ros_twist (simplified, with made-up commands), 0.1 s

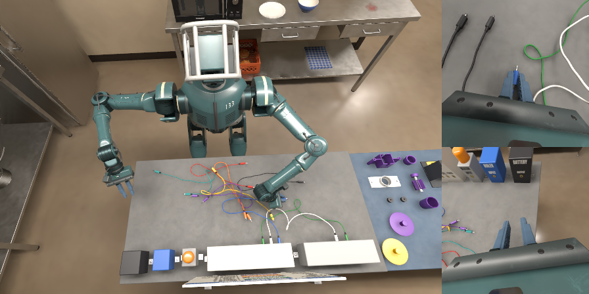R 412 -412 176, 61 19 -77, 29 -96 0, 23. L 443 311 16, -2 63 -78, 100 4 1, 11. Base. Camera 703 8 1159, -45 1 -89, 6 100 -2

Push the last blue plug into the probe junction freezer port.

right_twist: {linear: {x: 0.000, y: 0.000, z: 0.000}, angular: {x: 0.00, y: 0.00, z: 0.00}}
right_gripper: {position: 0.023}
left_twist: {linear: {x: 0.021, y: 0.040, z: 0.130}, angular: {x: 0.00, y: 0.00, z: -0.57}}
left_gripper: {position: 0.000}
cmd_vel: {linear: {x: 0.000, y: 0.000}, angular: {z: 0.00}}
